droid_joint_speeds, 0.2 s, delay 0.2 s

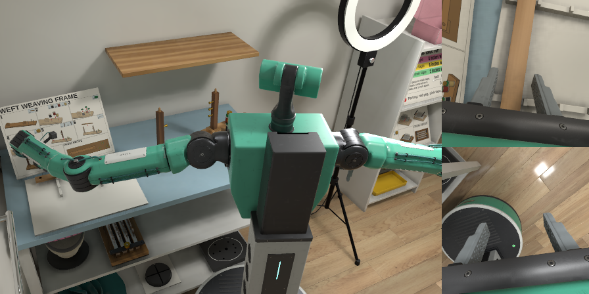R joints 1 81 -24 137 -114 82 -120, 336 -371 7, 0 0 -100, -16 -99 0, 76. L joints -21 76 24 50 109 -96 -113, 347 812 43, 22 -50 -84, -92 -39 -1, 47. Torso joints 570. Base. Camera -1032 308 1151, 81 -9 -58, -7 -100 5

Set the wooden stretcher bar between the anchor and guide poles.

[0.00, 0.00, 0.00, 0.00, 0.00, 0.00, 0.00, 0.31, 0.02, -0.01, -0.02, -0.01, 0.00, 0.01, -0.02, 0.57, 0.000, 0.000, 0.000, 0.00]
